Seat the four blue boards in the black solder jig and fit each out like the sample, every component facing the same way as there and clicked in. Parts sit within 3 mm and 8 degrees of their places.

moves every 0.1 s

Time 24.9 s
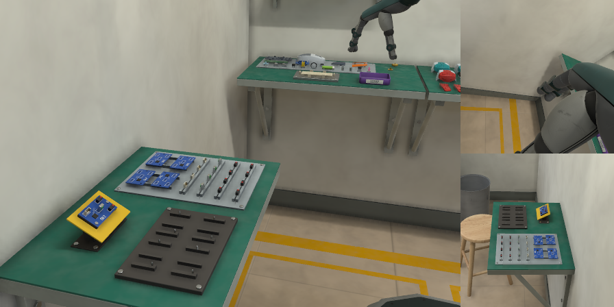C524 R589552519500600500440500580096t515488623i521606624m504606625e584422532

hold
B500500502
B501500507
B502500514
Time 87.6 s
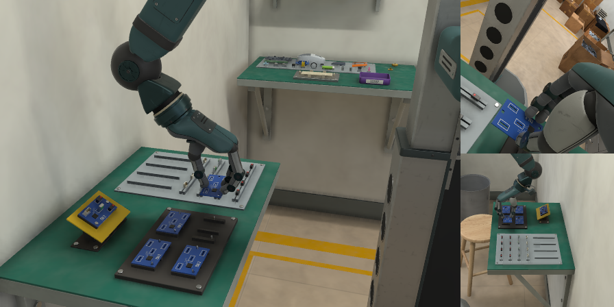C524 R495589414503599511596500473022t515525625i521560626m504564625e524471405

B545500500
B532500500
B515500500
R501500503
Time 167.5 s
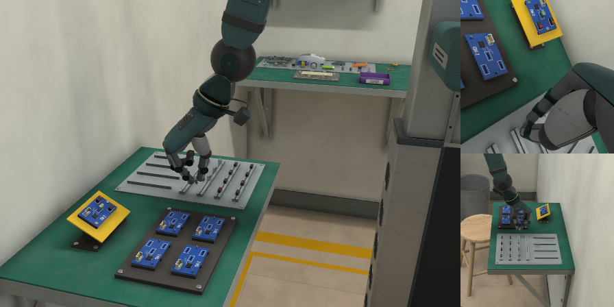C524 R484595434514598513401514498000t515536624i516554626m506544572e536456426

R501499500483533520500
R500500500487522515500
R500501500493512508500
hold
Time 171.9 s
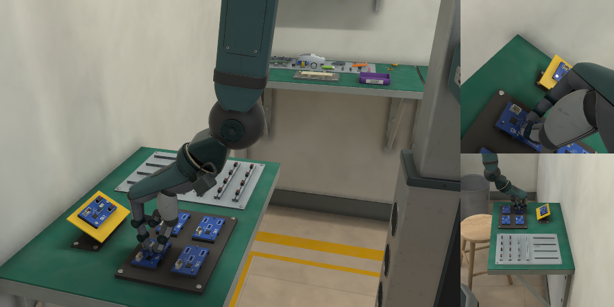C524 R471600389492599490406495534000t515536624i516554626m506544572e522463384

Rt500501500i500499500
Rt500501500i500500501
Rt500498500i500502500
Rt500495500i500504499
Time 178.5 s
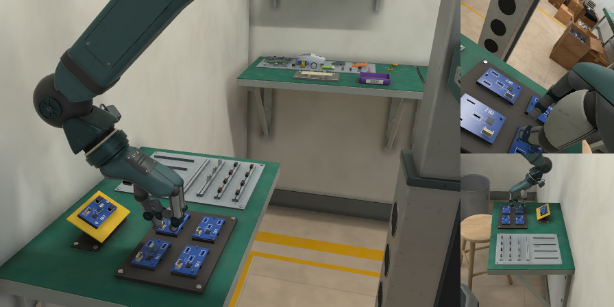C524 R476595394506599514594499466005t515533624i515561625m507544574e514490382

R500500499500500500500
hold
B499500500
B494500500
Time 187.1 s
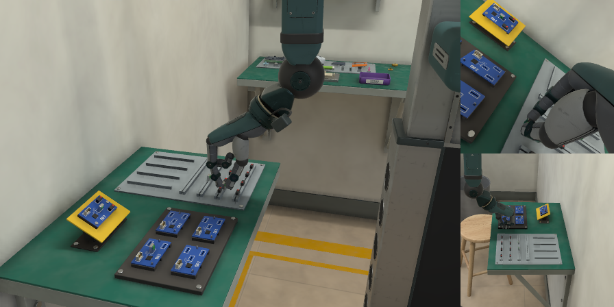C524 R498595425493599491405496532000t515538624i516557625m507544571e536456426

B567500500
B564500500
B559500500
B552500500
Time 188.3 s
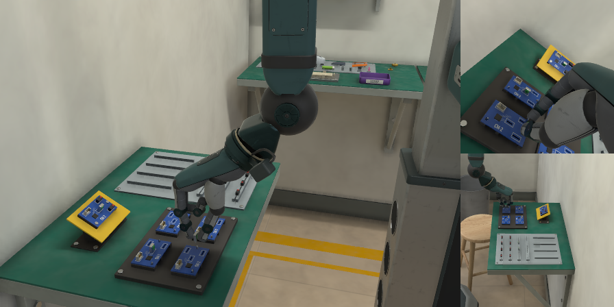C524 R489595388493599491405496532000t515538624i516557625m507544571e526456386

hold
hold
R497505494498500501500
R494509488497501501500
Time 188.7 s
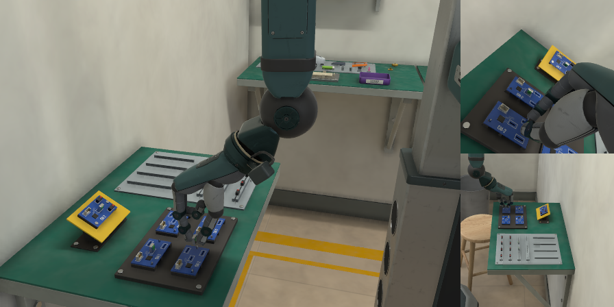C524 R488596386492599490406496533000t515538624i516557625m507544571e526457385

R495510490
R498507496
R500504499
R500503500
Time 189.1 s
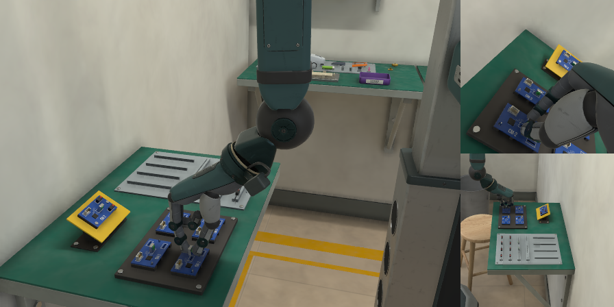C524 R487598384492599488406496533000t515538624i516557625m507544571e524460384

R500502500500500500500
hold
hold
R501500499
R500501499
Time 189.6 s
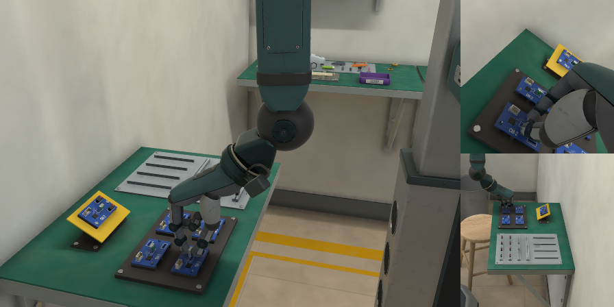C524 R487599384492599488406496533000t515538624i516557625m507544571e523460384

R500502500
R500502500
R500502500
hold
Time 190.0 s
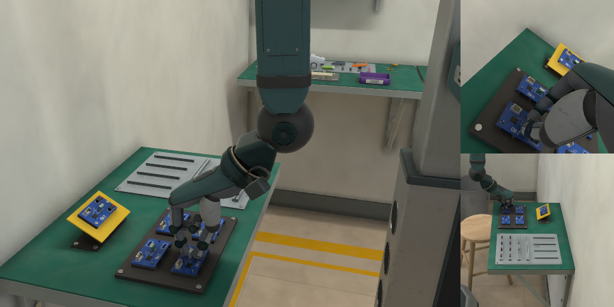C524 R487600384492599488406496533000t515538624i516557625m507544571e523461384

hold
hold
Rt500501500
Rt501500500i500499500
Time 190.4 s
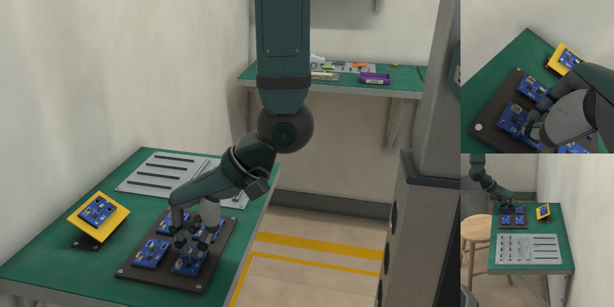C524 R487600384492599488406496533000t515538624i516557625m507544571e523461384

Rt500498500i500502500
Rt500497500i500504500
Rt500497500
Rt500497500m500500501
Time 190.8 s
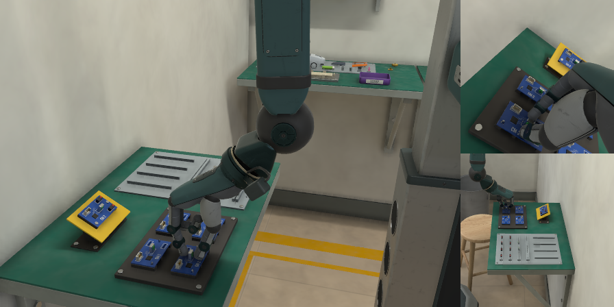C524 R487600384492599488406496533002t515535624i516560625m507544571e523461384

Rm500500502
hold
Rt500499500m500500502
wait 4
R499499500
R499497500
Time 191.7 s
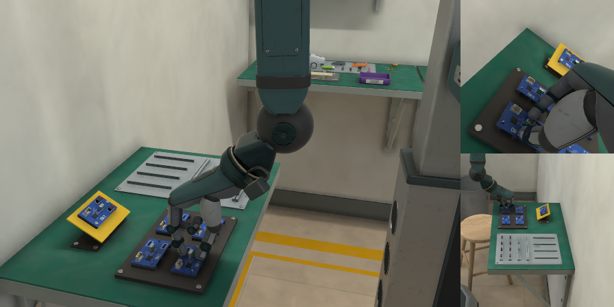C524 R487600384492599488406496533004t515533624i516561625m507544574e523461384

R500494500
R501493500500500499500
R501493500499500497500
R504494498499500496500
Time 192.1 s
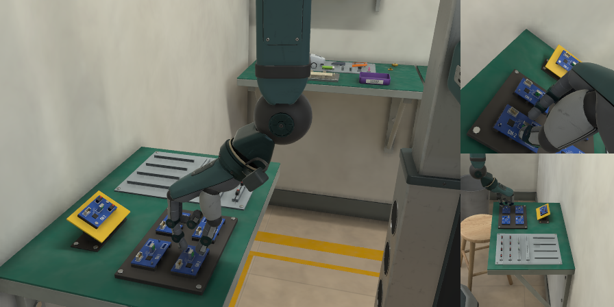C524 R487597384493599488406498533004t515533624i516561625m507544574e524458384

R509497497
R510499497
R505500498
R501500499
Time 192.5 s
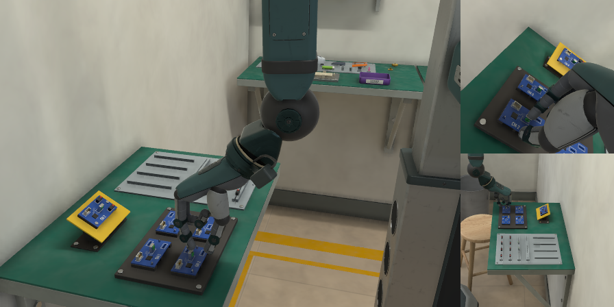C524 R490596383495599487406500533004t515533624i516561625m507544574e525457383

hold
hold
R500503500
R500506500
R500507500
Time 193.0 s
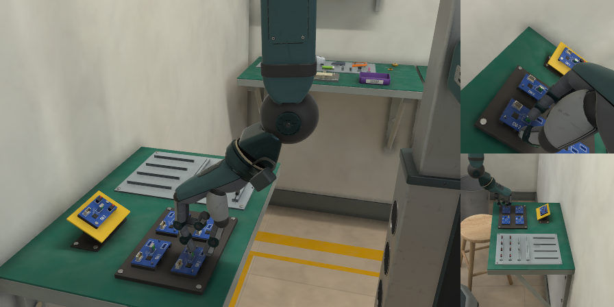C524 R490597383495599487406499533004t515533624i516559625m507544574e525458383

R501508500i499502501
R502510500
R502512500i499504501
R503512499i498506502
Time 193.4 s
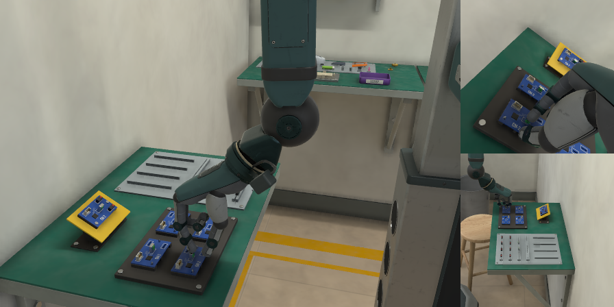C524 R489598383494599488406498533002t515533624i516556624m507544574e524459383

R503512498i498508502
R503511497i498509503
Ri498510503
Ri498511503
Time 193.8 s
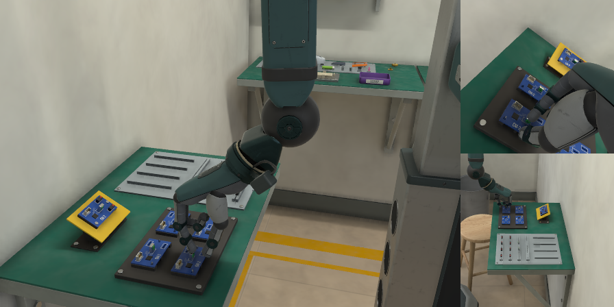C524 R490598383493599488406498533002t515533624i516556624m507544574e524459383

hold
R503510498i497512504
R502505499i497513504
R502499499i497513503
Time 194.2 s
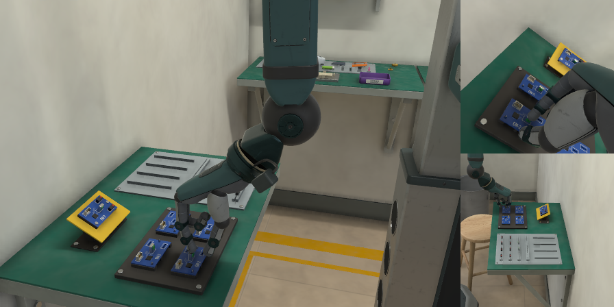C524 R490597383494599488406499533004t515533624i515560626m507544574e524458383

R501495500i498512502
R500491500i498509501
R500486500i500496499
R499484501i501492498
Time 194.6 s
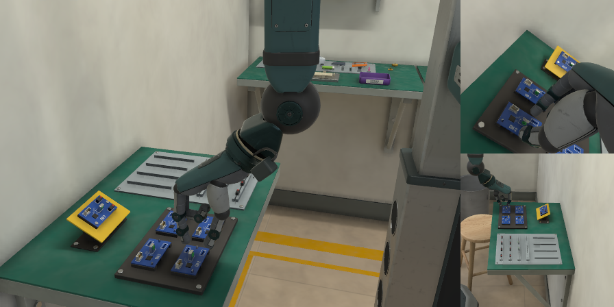C524 R490593383495599487406500533008t515533624i514567627m507544574e527454383

R497491510502500499500i501492498
R494499520503500499500
R491504531505501499500
R489505539506501499500
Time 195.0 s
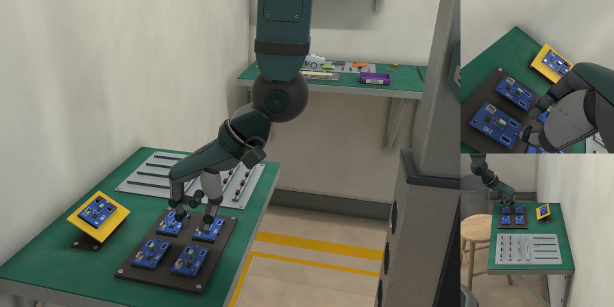C524 R487592393497600493406499533005t515533624i515561625m507544574e528453387

R489505544507500499500
R489505544507500498500
R490505537506500498500
R493504528505499499500
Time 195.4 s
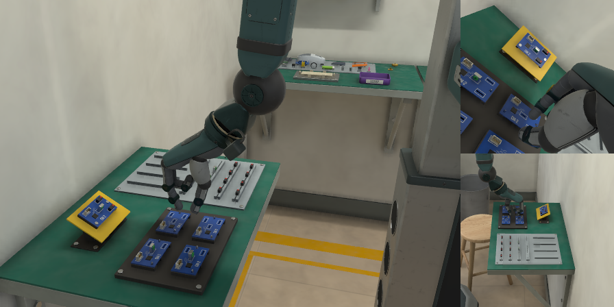C524 R483595409499600501406499533005t515533624i515561625m507544574e529456396

R497502516
hold
hold
R500500501
B499500500
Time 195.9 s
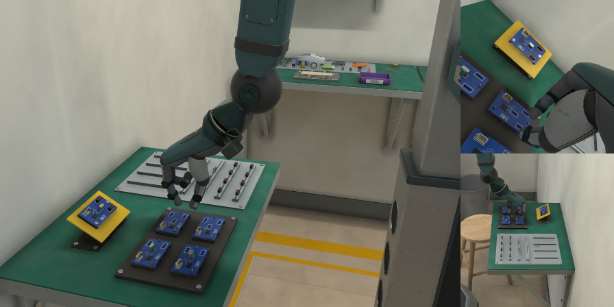C524 R482595412499600503405498532005t515533624i515561625m507544574e529457398

B492500500
B478500500
B462500500
B450500499
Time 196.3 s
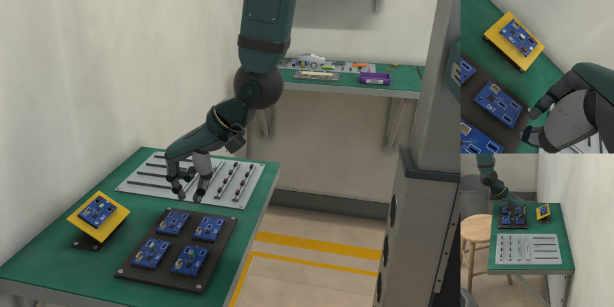C524 R484595417499600503405498532005t515533624i515561625m507544574e531457406

B443500499
B442500499
B446500500
B454500500
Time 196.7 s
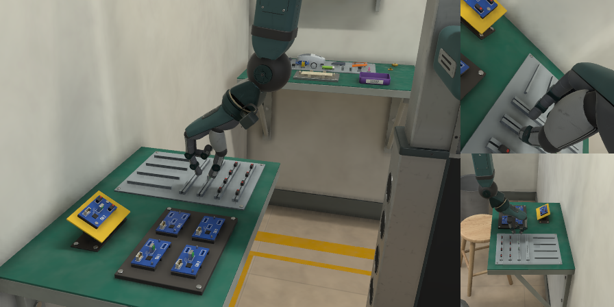C524 R490595441499600503405498533005t515533624i515561625m507544574e537457429

B466500500
B481500499
hold
hold
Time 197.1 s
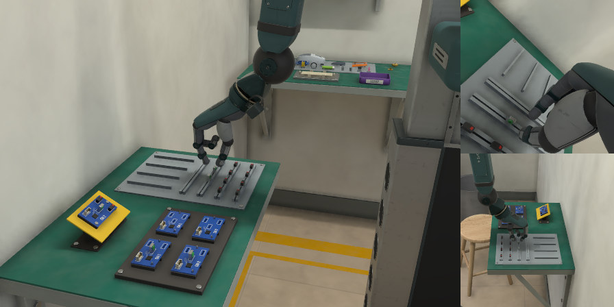C524 R493595453499600503406498533005t515533624i515561625m507544574e539457438

hold
hold
hold
hold
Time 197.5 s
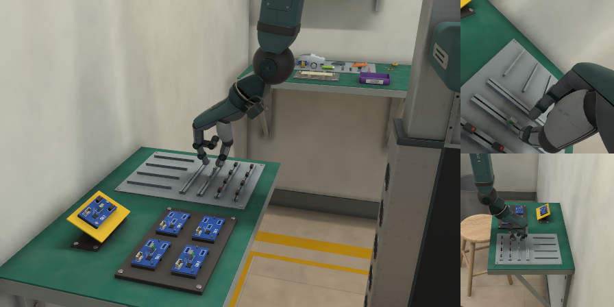C524 R493595452499600503406498533005t515533624i515561625m507544574e539457438

R499501499
R497506495
R494512492499499500500
R495513493499500500500
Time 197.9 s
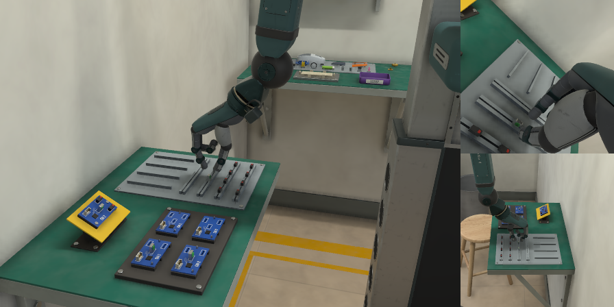C524 R491597451499600502405498532005t515533624i515561625m507544574e538459437

R498511497
R500508499
R500505500
R500503499
